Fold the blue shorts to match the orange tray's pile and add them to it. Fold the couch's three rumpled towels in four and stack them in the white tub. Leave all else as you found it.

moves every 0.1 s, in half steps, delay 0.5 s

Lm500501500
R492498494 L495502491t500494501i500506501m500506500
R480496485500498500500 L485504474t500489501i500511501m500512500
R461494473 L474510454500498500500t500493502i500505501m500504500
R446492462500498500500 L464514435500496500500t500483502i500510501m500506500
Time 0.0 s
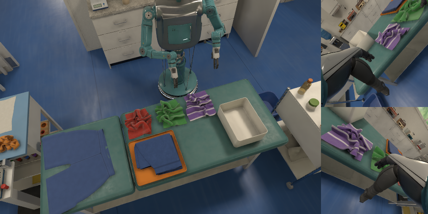C557 R511862549500600500509500400096t515488623i521606624m504606625e451832614 L595847582500600500491500600096t515512623i521394624m504394625e618830667

R438490457500496500500 L457514426500496500500t500497500i500502500
R436488456500496500500 L454514422500496500500t500492501i500506501m500504500
R436488456500496500500 L456514423500496500500t501483500i500512501m500508500
R436488456500496500500 L456514423498496499500t500503499i500499500m500501500
R434488455500496500500 L456514423498496499500t500496500i500503500m500503500
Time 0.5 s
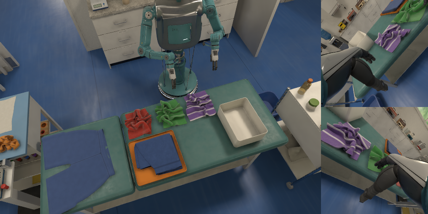C557 R504861544500600500510500400096t515488623i521606624m504606625e446830613 L590849573500600500490500600083t515501626i521404626m504402625e613833657

R437488454 L456514425t499513498i500492498m500496500
R442490458500498500500 L460512431497498501500e485484437
R450490464500496500500 L465512440497496501500e499480441
R460492472 L475510451e506480450
R470494479 L481508464e502484464
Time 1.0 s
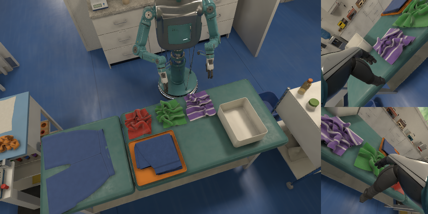C557 R487858532500600500514500401096t515488623i521606624m504606625e435824609 L578853553500600501486499599068t515492626i521411627m504408625e602835637

R481496488 L490504478e500490480
R493498495
L498500499
hold
hold
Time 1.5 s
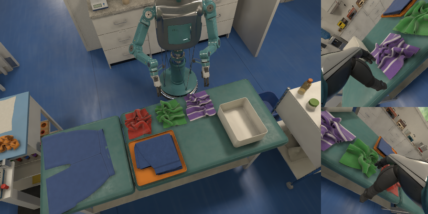C557 R475856524500600501516501401096t515488623i521606624m504606625e430820607 L570855538500600500484500599079t515500624i521406625m504406625e599831623

hold
B501498500
B502494501
B504489501
B506484502
B508480502
B509476503
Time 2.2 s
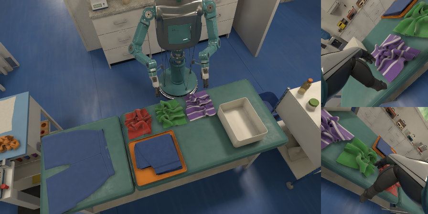C557 R474855523500600500516500401096t515488623i521606624m504606625e429819606 L569856537500600499484501599079t515500624i521406625m504406625e599830622

B511473503
B512469503
B514465504
B515461505
B516458505
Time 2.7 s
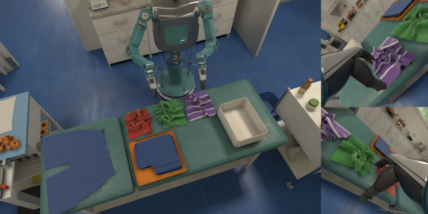C557 R466855518500600500517500401096t515488623i521606624m504606625e421819601 L561856533500600499483500599079t515500624i521406625m504406625e590830619

B517454505
B519451505
B520448505
B521446506
B522443507
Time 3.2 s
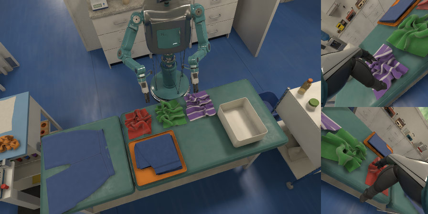C557 R449855508500600500518500402096t515488623i521606624m504606625e403819590 L544856524500600499482500598079t515500624i521406625m504406625e572830610

B524441507
B524439507
B525437507
B525435507
B526433507
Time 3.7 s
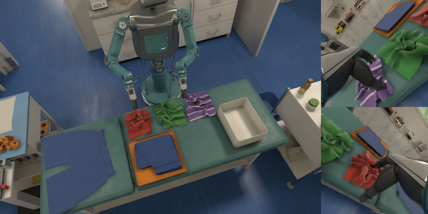C557 R425855492500600500520500402096t515488623i521606624m504606625e376819574 L519856511500600499480501598079t515500624i521406625m504406625e545830597

B526432507
B527432508
B527432508
B527431508
B527431507
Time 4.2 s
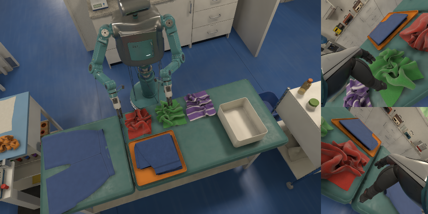C557 R395855473500600500523500403096t515488623i521606624m504606625e345819553 L489856494500600499477501597079t515500624i521406625m504406625e513830581

B527431507
B526432508
B526433508
B526434507
B526435507
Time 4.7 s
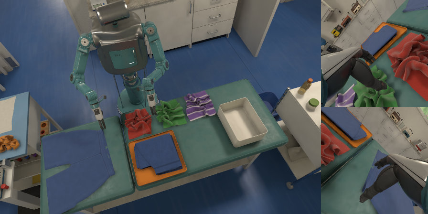C557 R364855451500600500526500403096t515488623i521606624m504606625e312819529 L458856474500600499474501597079t515500624i521406625m504406625e479830562

B525436507
B524438507
B523440507
B523442507
B522445506
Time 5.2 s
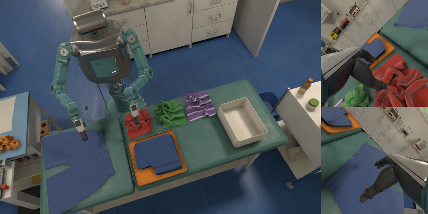C557 R335856428500600500529500404096t515488623i521606624m504606625e280819505 L428856455500600500471500596079t515500624i521406625m504406625e446830543

B520448506
B519450506
B518453505
B517457504
B515461504
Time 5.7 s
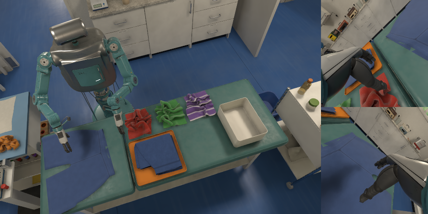C557 R310856408500600500531500405096t515488623i521606624m504606625e253819483 L402856437500600500469500595079t515500624i521406625m504406625e418830525

B514464504
B512468504
B511472503
B510475503
B508479503
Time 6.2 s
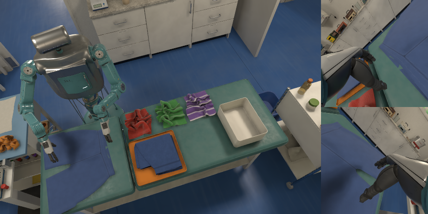C557 R291856392500600500533500406096t515488623i521606624m504606625e233819466 L382856422500600500467500594079t515500624i521406625m504406625e397830512

B506484502
B504488501
B503492501
hold
hold
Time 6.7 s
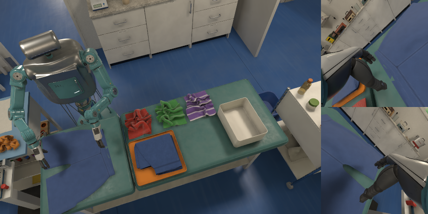C557 R280856382500600500534500406096t515488623i521606624m504606625e221819455 L370856414500600500466500594079t515500624i521406625m504406625e384830503

hold
hold
hold
Ri500501500
Rt500495498i500507497m500503498
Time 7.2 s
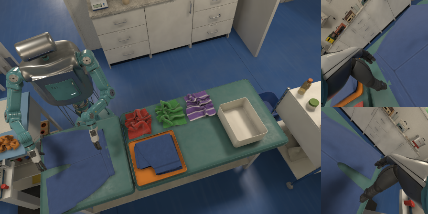C557 R277856380500600500534500406096t515488623i521606624m504606625e218819453 L368856412500600500466500594079t515500624i521406625m504406625e381830501

Rt500487494i500515492m500511494
Rt500481488i500521486m500519488
Rt500481486i500519485m500519486
Rt498488490
Rt500494494m500507494
hold
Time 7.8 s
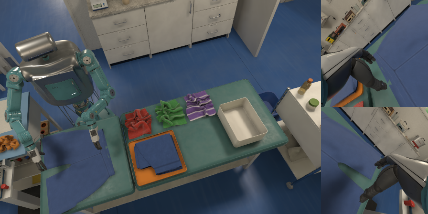C557 R277855380500600500534500406096t515486622i521608623m504608624e218819453 L368856412500600500466500594079t515500624i521406625m504406625e381830501

Rt501499498i500501499
R500514496t500504504i500495504m500495504 L499512497
R499546487 L500540489
R499574478t500504504i500495504m500495504 L501564483e497502501
R498584473t500504503i500496504m500496504 L500574480e508496497
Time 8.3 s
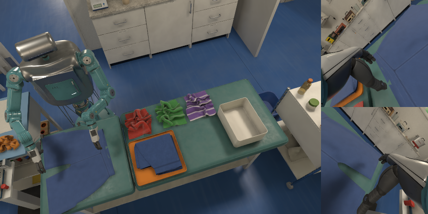C557 R277855380500600500534500406096t515464608i521629608m504629609e218819453 L368856412500600500466500594079t515500624i521406625m504406625e381830501

R501584472498498499500m500497502 L501574481500498500500e505494493
R500584474t500502501i500498501 L501574483e495498491
R499572478t500498498i500499500 L498564484e496496490
R498540488t500501500i500498501 L499536491
R500510496t500506503i500495503m500497501
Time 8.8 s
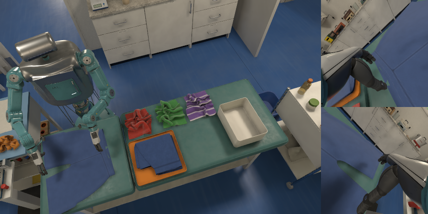C557 R277866376500600501534501406096t515468611i521624612m504625613e221821453 L368865409500600500466500594079t515500624i521406625m504406625e381830501

Rt500511507i500491505m500495502
Rt500511506i500492504
Rt500495497i500505497m500503499
R500506500t500492496i500508496 L500506500
R500512500t500493496m500504499 L500514500
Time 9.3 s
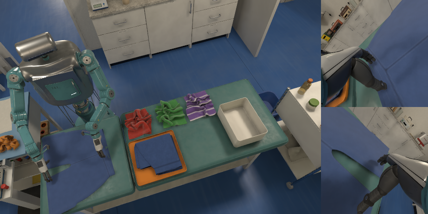C557 R277883371500600500535500406096t515470612i521621614m504622615e227822452 L368879405500600500465500594079t515500624i521406625m504406625e380829499

R500514500t500498499 L500518500
R500512500 L500518500
R500512500 L500516500
R500512500 L500514500
R501510498 L500510500
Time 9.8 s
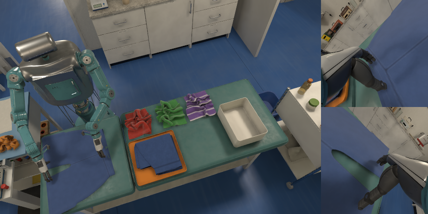C557 R277883371500600500535500406096t515472614i521621615m504622615e227823453 L368880406500600500465500594079t515500624i521406625m504406625e380829499

R500508500 L499508502
R500506500 L500508500
R500506500 L500508500
R500506500
R500508500 L499506502t501500500
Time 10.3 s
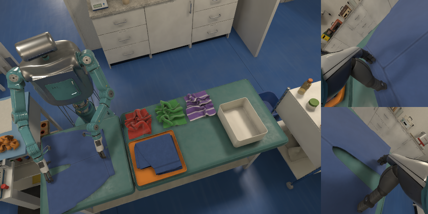C557 R277887371500600500535500406096t515472614i521622614m504622615e229823453 L368884406500600500465500594079t515500624i521406625m504406625e379830499

hold
R500506500
R500508500 L500508500
hold
hold
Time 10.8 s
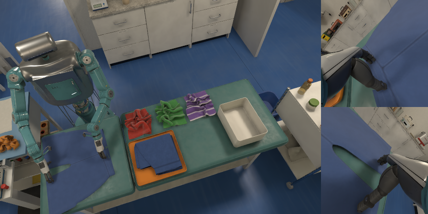C557 R277888371500600500535500406096t515471613i521622614m504623615e229823453 L368885406500600499465501594080t515501624i521406625m504406625e379830499

Rt500502501i500498502m500499501 Lt501498500i500502500m500502500
R500506500t500504503i500496502 Lt501495501i500504501
R499504502t500511506i500492504m500496502 L499506502t501490501i500507501m500503501
R499504502t501521509i500486506m500492503 Lt501484501i500510501m500506501
Rt501530510i500482506m500489503 Lt501478500i500513500m500508500
R498506499t502528508i500484505 Lt501473497i500516499m500511499
R497508501t502525507i500487504m500494502 Li500513498m500510499
R497510501t501521505i500490503 Li500511498m500512499
R499510502t501519504i500491503m500497502 Lt500494499i500508499m500510500
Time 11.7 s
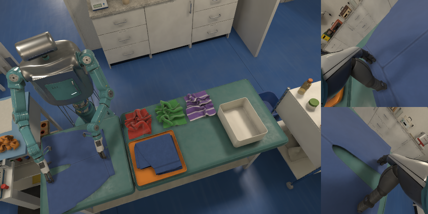C557 R277888371500600499535499406096t515473615i521618616m504621616e229823453 L368885405500600499465501594074t515498625i521410626m504406625e379830499

R499510502t500521503i500485505m500490505 Lt500502500i500503500m500506500
R500508500t500523504i500487506m500489506 Lt499512502i500492501m500497501
Rt500513503i500494504m500494505 Lt499520502i500485501m500492501
R497512503t500505503m500497503 Lt499520502i500484501m500491501
R497512503t500498501i500501500m500500501 Lt500518500i500487500m500492500
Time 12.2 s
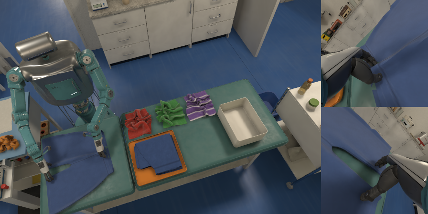C557 R277886371500600500535500406096t516491623i521602622m504610619e229823452 L368885406500600499465501594031t516471622i521428624m504420624e379830499

R497510503t500499500i500499499m500496500 Lt500514499i500491499m500494500
Rt500497499i500500499m500497499 Lt500512499
Rt500496499i501501499 Lt500504500i500499500m500499501
R497508503t500494499i500503499m500501500 Lt500495501i500504501m500500501
Rt500490498i500506499m500504500 Lt500484500i500510500m500503500
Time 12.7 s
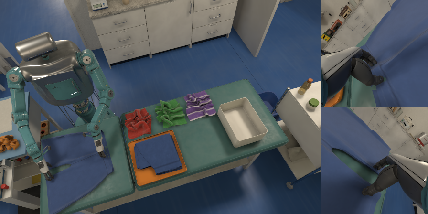C557 R277885371500600500535499406080t515503626i521595627m504601626e229823452 L368885406500600499465501594055t515486625i521416626m504416625e379830499

R497506503t500487497i500509498m500507500 Lt501475498i500515499m500506499
Rt500488497i500508498 Lt502474497i500515499m500508499
Rt500490497i500506498m500506500 L500508500t501482497i500511499m500509499
Ri500502500m500505500 Lt500493499m500508500
Rt500498499 Lt499501501i500503500
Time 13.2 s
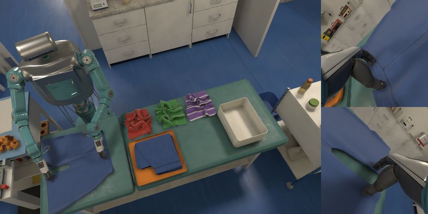C557 R277885371500600500535500406083t515501626i521597626m504599625e229823452 L368885406500600499465501594066t515495624i521413625m504414625e379830499

Rm501500500 Lt499503502m500504501
R500506500t500503501m500499500 Lt500505502i500499501m500501501
Rt500515504i500491503m500494501 Lt499512502i500493501m500497501
R500506500t501527505i500483504m500490502 L500508504t499517501i500489501m500493501
Rt501536504i500476504m500483500 Lt499517500i500489500m500493500
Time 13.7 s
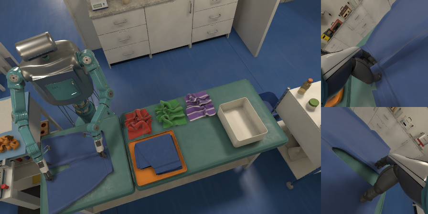C557 R277886371500600499535499406096t515486622i521607624m504606625e228823453 L368885405500600499465501594028t516470622i521429624m504424624e379830499

R497510501t501521503i500486502m500488500 Lt500515500i500491500m500493500
R497512501t500506501i500497500m500495500 Lt500512500i500494500m500494500
R497510501t500498499i500504499m500501500 Lt500509500i500496500
Rt500496499i500505499m500502500 Lt500506500i500499500m500498501
R497508501t500494499i500506499m500503500 Lt500502500i500498500m500497501
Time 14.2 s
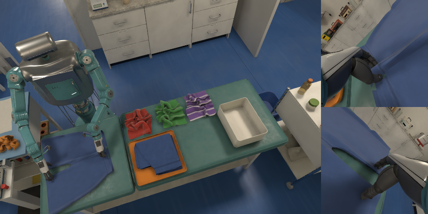C557 R277885371500600499535499406083t515500626i521595627m504601626e228823453 L368885405500600499465501594043t515480624i521422625m504422625e379830499

Rt500490499i500508499m500505500 Lt500493500i500503500m500501500
Rt500487498i500509498m500507500 Lt501485500i500508500m500503500
Rt500491498i500505499m500504500 Lt501478498i500512499m500506500
Rt500497499m500498499 Lt502473495i499516498m500508499
R500508500t500506501i500496501m500495500 L502508501t501480496m500509499
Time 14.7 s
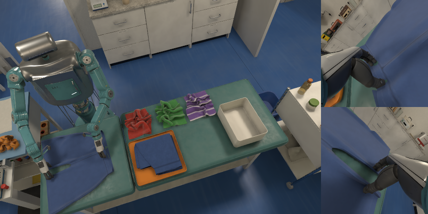C557 R277885371500600500535500406069t515507627i521590627m504593626e228823452 L368885405500600499465501594059t515491624i521416625m504417625e379830499

Rt501513502i500492502m500493500 Lt500493499
Rt501514502i500492501m500493500 Lt499502501i500502500m500505500
Rt501522501i500487501m500492500 Lt499506502i501498501m500502501
Rt501522500i500486501m500492500 Lt499512502i501494501m500499501
Rt501518499i500490500 Lt499517502i501490501m500497501
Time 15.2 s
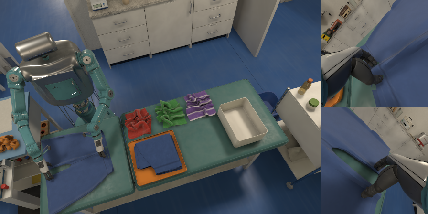C557 R277885371500600499535499406085t515497625i521598626m504596625e228823453 L368885405500600499465501594027t516468622i521429624m504422624e379830499

R497510501t501511499i500495500 Lt500516502i500491501m500496501
R497508501t501502499i500500499 Lt500514502i500492501m500496501
Rt500497499i500502499 Lt500511501i500494501m500496501
Rt500495499 Lt500509501i500495501
Rt500501498i500495498m500493499 Lt500506501i500498501m500499501
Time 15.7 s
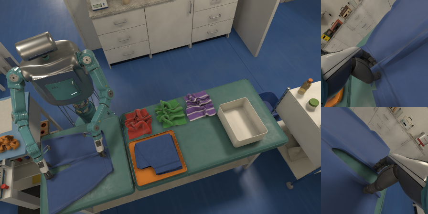C557 R277885371500600500535500406059t515512627i521585628m504586625e228823452 L368885405500600499465501594029t515471623i521430624m504426624e379830499

Rt500499499i500497499m500496500 Lt500503500i500498500m500498501
Rt500493500i500503500m500503501 Lt500494499i500503499m500501500
Rt500488500i500510500m500511501 Lt501488499i500506499m500502500
Rt500487500i500510500m500512500 Lt501483498i500510499m500504499
Rt500488499i500508499m500511499 Lm500505499
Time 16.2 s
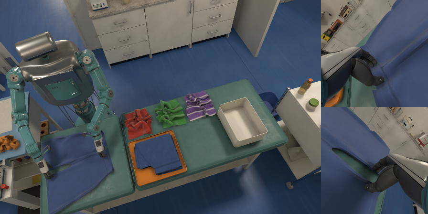C557 R277885371500600500535500406055t515514625i521585627m504584625e228823453 L368885405500600499465501594048t515485624i521421626m504423625e379830499

Rt500491499i500505499m500509499 Lt500492499
Ri500504499m500507500 Lt500499500m500504500
R498506499t500501500i501500500m500501501 Li500502500
Rt500505501i500497501m500498501 Lt500503501i500501500m500502501
R499506502t500515501i500491501m500494500 Lt499507501i500498500m500499500
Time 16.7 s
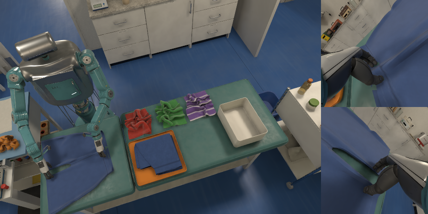C557 R277885371500600500535500406071t515504625i521591626m504589625e228823453 L368885405500600499465501594033t516474624i521428625m504425625e379830499

R499508502t501524500i499485501m500491500 Lt499510501i500496500m500498500
Rt501526499i499484500m500490500 Lt499510501
Rm500492500 Lt499509501i500496501m500498501
Rt501512498i500492499m500494500 Li500498501m500500501
R498508499t501504499i500497499m500498500 L501510503t500506501i500499501
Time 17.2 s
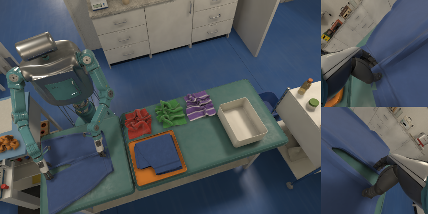C557 R277885371500600499535499406076t515502624i521592626m504593625e228823453 L368885405500600499465501594028t516472623i521429625m504428625e379830499

Rt500494500i501503499m500502500 L501510503
Rt500486501i501507500m500505500 L501508503
Rt500484500i501508500m500506500
Rt500484500i500507500 Lm499500501
Rt500487500i500505500m500504501
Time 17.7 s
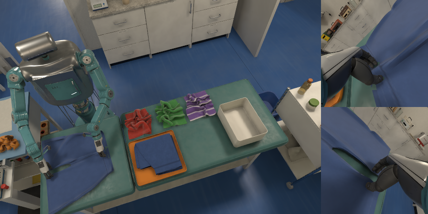C557 R277885371500600500535499406043t516522624i520579626m504582625e228823453 L368885405500600499465501594037t515479624i521427625m504427625e379830499

Rt500490500i500504500
Rt500498500i500499500m500500501 L501506503t500501500i500501500m500501500
Rt500508500i500496500m500499500 Lt500497500i500503500m500502500
R499508502t500520500i500489500m500495500 L501508503t501492499i500506499m500503499
Rt501530497i499483499m500492499 Lt501488498i500508498m500504499
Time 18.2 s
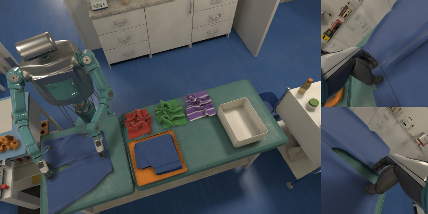C557 R277885371500600500535500406066t515506624i521587625m504587625e229823453 L368885405500600499465501594038t515480624i521427626m504427625e379830499

Rt502532495i499482498m500490499 Lt501489498i500508498m500505499
Ri500485498m500489499 Lt500491498i500506499m500505499
Rt501510498m500491500 Lt500496500
R497506503t499498501i500495499m500493500 L500508504t499500500i500501500m500503500
Rt499493502i500498500 Lt500502501i500499501
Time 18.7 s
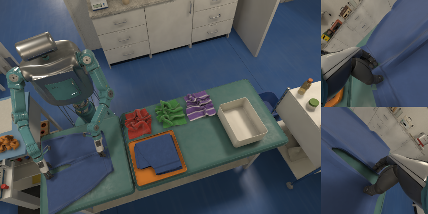C557 R277885371500600500535500406051t515515624i521579625m504583625e228823453 L368885405500600499465501594030t516475624i521432625m504429625e379830499

R497508503t499493502m500496500 Lt499503501
Rt499494502i500501501 Lt499504501
R497510503t499495502m500498501
hold
Rt500494501i500503500m500500501 L501510503i500498501
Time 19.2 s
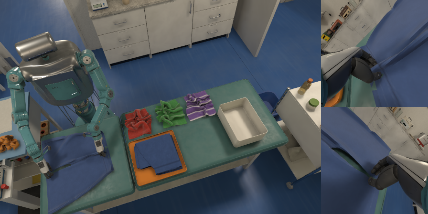C557 R277886371500600499535499406020t516534621i521567624m504572624e229823453 L368885405500600499465501594018t516468623i521437624m504432624e379830499

Rt499489501i500507500m500504500 Lt500504501i500497501m500501501
R496510505t499485501i500511501m500508500 Lt500505501i500495501m500500501
Rt499486501i500510501m500508500 L500508504
Rt500486501i501508501m500508501 Lt499505501i500494500m500499500
Rt500488501i501506500 Li500495500
Rt500489501i501505500m500504501 Lt499504501i500495500
Rt500496500i500501500m500501500 Lt499502501i500498501m500501501
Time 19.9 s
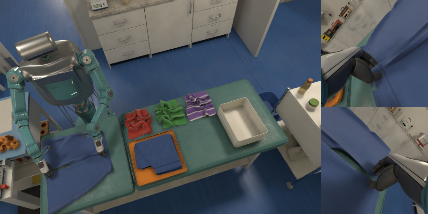C557 R277886371500600499535499406032t515526623i521573625m504573625e229823453 L368885405500600499465501594021t516471624i521436625m504432625e379830499

R497508501t500504500i500498500 Lt500498500i500501500m500501500
Rt500512499i499493500m500497500 Lt500492498i500506499m500502499
Rt501519497i499488498m500494499 Lt501486497i500509498m500505499
Rt502525495i499484498m500492499 Lt501487496
Rt502523494i500484497m500491498 Lt501486496i499509498m500506499
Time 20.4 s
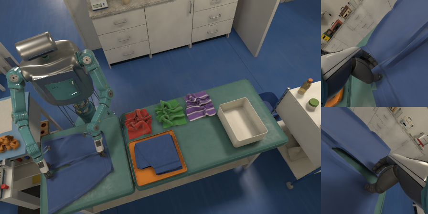C557 R277885371500600499535499406050t515514624i521580625m504579625e229823453 L368885405500600499465501594026t515472624i521431625m504432625e379830499

Rt501514496i500490498m500493499 Li499508498m500505499
R498508504t500505500m500494500 L500508504
Rt499496503i500500501 Lt500497499i500504499
Rt499492504i500503502m500497501 Lt500499500i500502500
R498508504t499492503 L501508503t500502501i500501500m500501500
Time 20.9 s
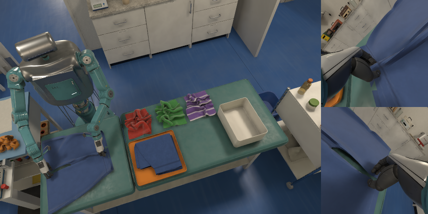C557 R277886371500600499535499406021t516535621i520568624m504573624e229823453 L368886405500600499465501594008t516460621i521438624m504435624e379830499

Rt499494502i500502501 Lt499504502i500499501m500501501
R498510504i500502501 L500510504
Rt499496501i500502501 Lt500501501i500500501
Rt499492502i500504501m500499501 L500510504t500501500m500501500
Rt499490502i501506501m500500501 Lt500502501
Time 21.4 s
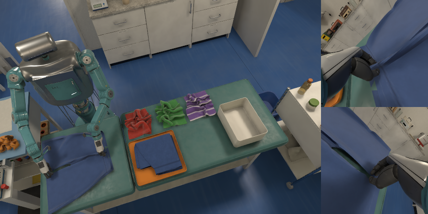C557 R277886371500600499535499406012t516538622i521562624m504569624e229823453 L368886405500600499465501594003t516458621i520441624m504438624e379830499

Rt499490502 Lt499503501i501498500
Rt500489502i501506501 L500508504t499504502m500501501
R498510504t500493501i500502501m500499500 Lt499503501
Rt500498501m500500501 Lt500498499i500501500m500502500
R498508504t500504500i500499500m500499500 Lt500495498i500504499m500504499
Rt501508498i500497499m500498499 L500510504m500503499
Rt501510498i500494499m500496499 Lt500495498m500503499
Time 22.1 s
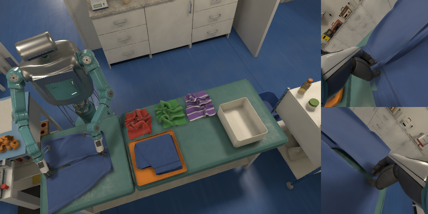C557 R277886371500600499535499406020t515532623i521565625m504568625e229823453 L368885405500600499465501594007t516461623i521441624m504438624e379830499

Rt501515495i499490497m500494498 Lt501490497i499506498m501505499
R498508504t502517493i499487496m500492498 Lt502485494i499510496m501506498
Rt502520490i499486494m501490497 Lt503479490i499514494m501509497
R497508503t502515493i500489496 Li499515494
Rt502512494 Lt502480491i499514495
R500500500500500500500t499484506i501504503m499503503 L500500500500500500500
